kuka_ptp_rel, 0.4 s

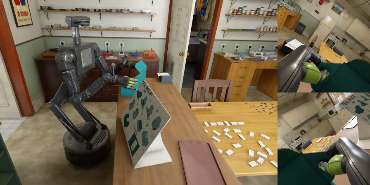R joints 19 11 -15 116 -7 -51 94, 594 -136 1044, 74 63 -25, 67 -73 16, 0, tips 17 41 124, 21 54 126, 4 53 125, -13 52 122, -28 53 109. L joints 21 12 -18 117 -13 -53 102, 592 134 1052, 77 -59 -23, -63 -76 -15, 0, tips 16 -40 124, 20 -52 126, 5 -51 124, -12 -50 122, -28 -51 109. Torso joints 414. Base. Camera 927 -1285 1538, -23 87 -44, 96 27 3

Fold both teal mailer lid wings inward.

R: PTP_REL {A1 0.11, A2 -0.13, A3 -0.34, A4 0.00, A5 -1.15, A6 -0.34, A7 0.93}
R: SET_thumb({thumb_x -1.7, thumb_y -0.7, thumb_z 0.0})
R: SET_little({little_x -0.7, little_y -1.1, little_z 0.7})
L: PTP_REL {A1 1.38, A2 -7.34, A3 -8.35, A4 -2.22, A5 -25.77, A6 -12.59, A7 12.87}
